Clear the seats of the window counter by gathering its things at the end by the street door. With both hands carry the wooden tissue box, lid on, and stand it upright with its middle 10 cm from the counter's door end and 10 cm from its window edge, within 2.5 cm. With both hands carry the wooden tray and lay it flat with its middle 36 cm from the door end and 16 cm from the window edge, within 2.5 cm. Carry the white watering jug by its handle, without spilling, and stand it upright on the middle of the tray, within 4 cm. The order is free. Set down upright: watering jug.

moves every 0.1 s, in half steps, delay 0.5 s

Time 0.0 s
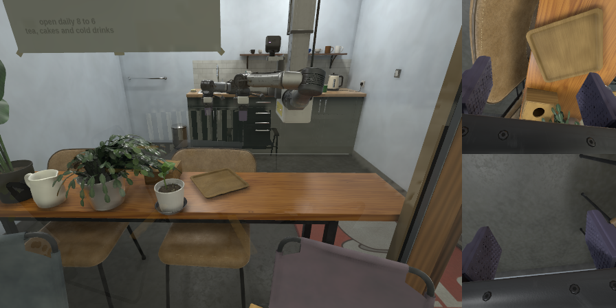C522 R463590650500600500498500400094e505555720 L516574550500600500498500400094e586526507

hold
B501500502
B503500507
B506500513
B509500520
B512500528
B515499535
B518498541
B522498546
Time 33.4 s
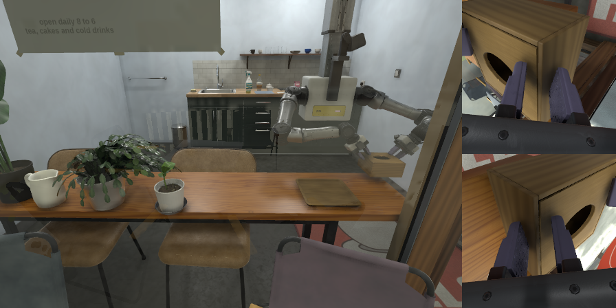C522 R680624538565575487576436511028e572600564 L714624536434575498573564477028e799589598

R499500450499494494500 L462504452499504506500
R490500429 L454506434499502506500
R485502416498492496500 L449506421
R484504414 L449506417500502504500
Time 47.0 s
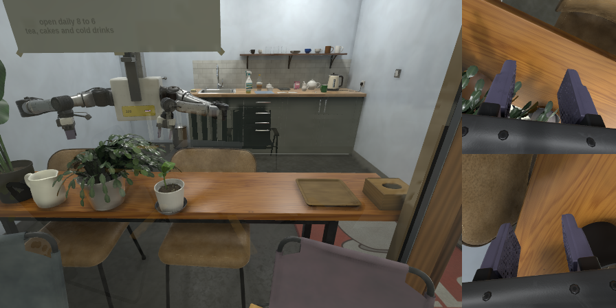C522 R285600551500600500546500411048e212566586 L408604562481597489597521514048e483577611

R489512403498534500500
R489514403498532500500e544498458
R491516405498530500500
R491520405498526500500
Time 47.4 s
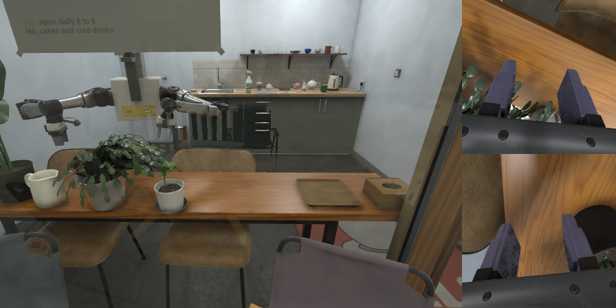C522 R283602532500600501523501403048e218568580 L408604562481597489597521514048e483577611

R492524409500522500500
R494530415500518502500
R495534423498514502500
R495538439498510500500
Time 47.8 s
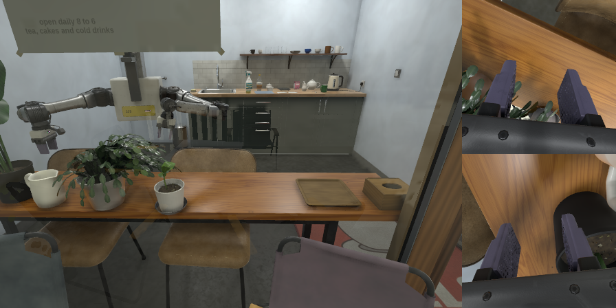C522 R281605512500600501499501400048e226569571 L408604562481597489597521514048e483577611

R498538458498506500500
R498530474
R499518486
R501508494
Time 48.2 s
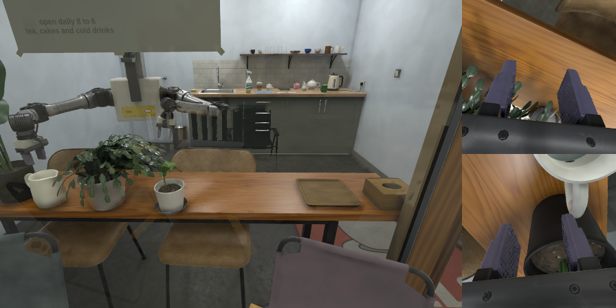C522 R279610493500600501482501402048e238570563 L408604562481597488597521514048e483577611

hold
hold
R500508500
R502518498
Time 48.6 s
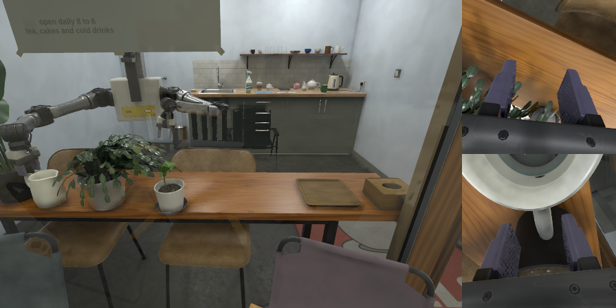C522 R278618483500600501477501403048e247572558 L408604562481597489597521514048e483578611

R504534496
R506542497
R506544499
R502540500
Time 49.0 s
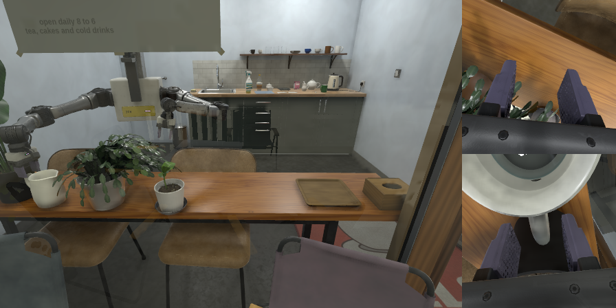C522 R278619482500600500477500403048e247573558 L408604562481597489597521514048e483578611

R500530500
R500518500
hold
hold
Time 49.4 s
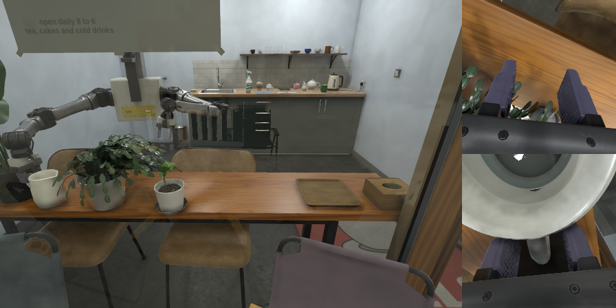C522 R279626481500600500477500403048e249575557 L408604562481597489597521514048e483578611

R500500500498500500460
R500500500498500500460
R500500500500500500460
R500500500500500500460
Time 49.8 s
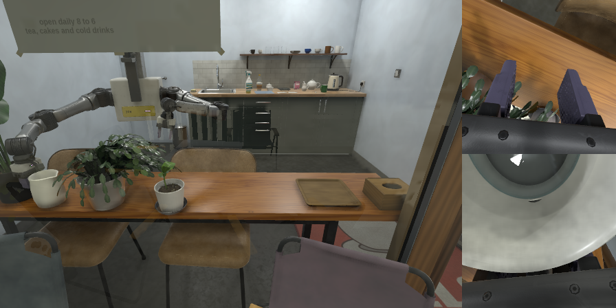C522 R279632482500600500477500403048e250578557 L408604562481597489597521514048e483577611

R500500500500500500464
hold
hold
hold
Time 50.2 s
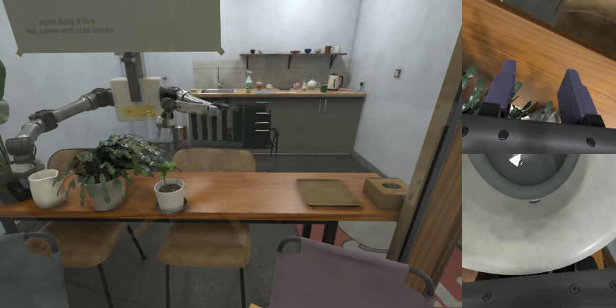C522 R279632482500600499477500403040e250579558 L408604562481597489597521514048e483578611

hold
hold
R502494500
R502486500
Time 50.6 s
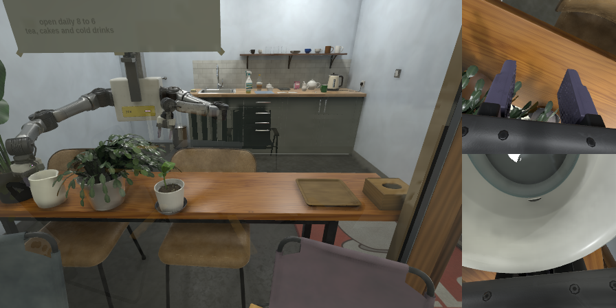C522 R279632482500600500477500403018e250579558 L408604562481597489597521514048e483578611

R502470498
R504450496
R502428496
R500408498
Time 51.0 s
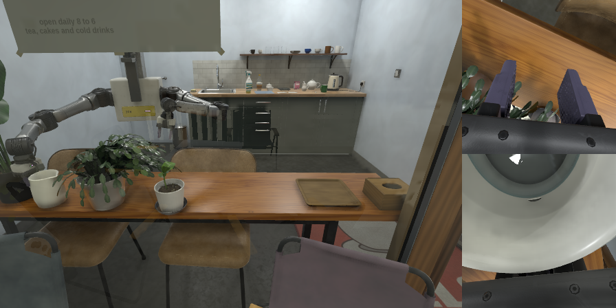C522 R279632482500600500477500403018e250579558 L408604562481597489597521514048e483578611

R500400500
R502400504
R501406512500498496500
R500414522498496498500
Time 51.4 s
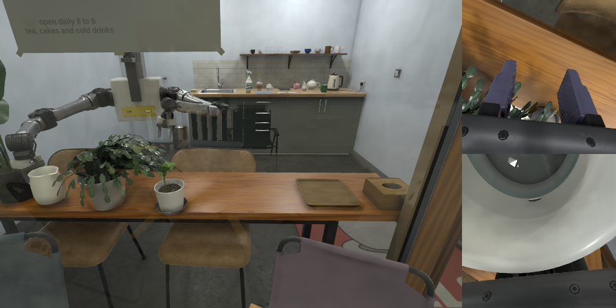C522 R280626482498600500477500403018e250576557 L408604562481597489597521514048e483578611

R496430540498492498500
R495446558500488496500
R495464574500484496500
R499478582500480496500
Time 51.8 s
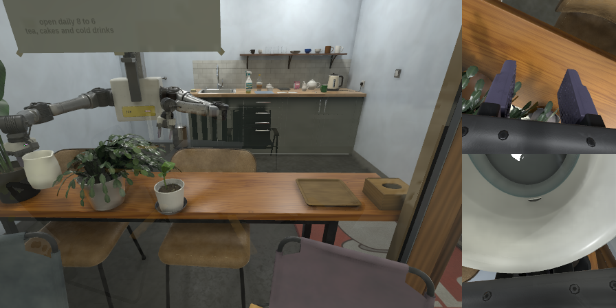C522 R280606483499600500477500403018e247568557 L408604562481597489597521514048e483577611

R500490588500478496500
R502496591500478496500
R502500589500478498500
R506502589500478496500
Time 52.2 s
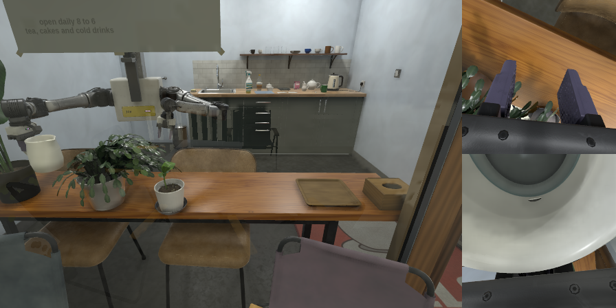C522 R279593493499600500484500401018e240562561 L408604562481597489597521514048e483577611

R510506589500480496500
R512508589502480496500
R514512590502478496500
R516514588502478496500e469500535
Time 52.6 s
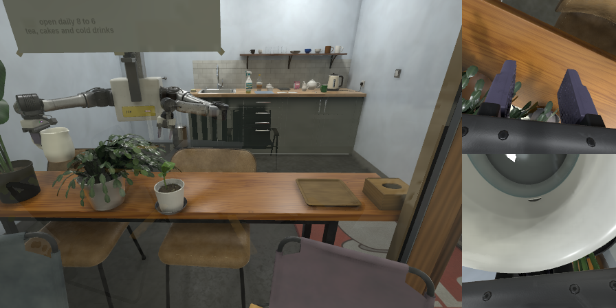C522 R279591512498600499501499400018e227563570 L408604562481597489597521514048e483578611

R517512578500480496500e475498530
R514510566500484496500e484500523
R512506547502488496500e486502517
R507504531e493502509
